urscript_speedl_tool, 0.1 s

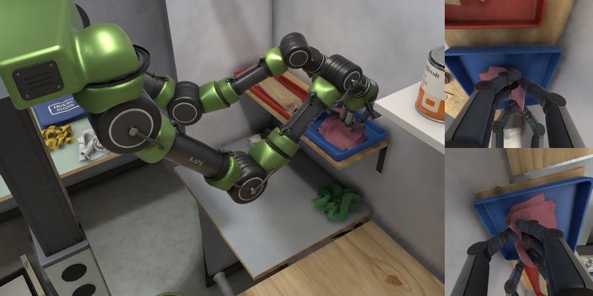R 325 742 956, 6 98 20, -92 13 -37, 0, tips 0 -10 144, 12 4 145, -12 5 144. L 283 742 1028, 28 94 -18, 88 -18 44, 0, tips 0 9 147, 12 -6 147, -12 -6 148. Base. Camera 1997, -4 64 77, 100 7 0

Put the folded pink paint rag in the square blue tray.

speedl(in_tool([0.000, -0.038, 0.039, 0.00, 0.00, 0.00]), a=5) # right
rq_move(255) # right
set_thumb([0.000, 0.000, 0.000]) # right
set_index([0.000, 0.000, 0.000]) # right
set_middle([0.000, 0.000, 0.000]) # right
speedl(in_tool([0.008, 0.036, 0.041, 0.00, 0.00, 0.00]), a=5) # left
rq_move(255) # left
set_thumb([0.000, 0.000, 0.000]) # left
set_index([0.000, 0.000, 0.000]) # left
set_middle([0.000, 0.000, 0.000]) # left
set_base([0.000, 0.000, 0.00])
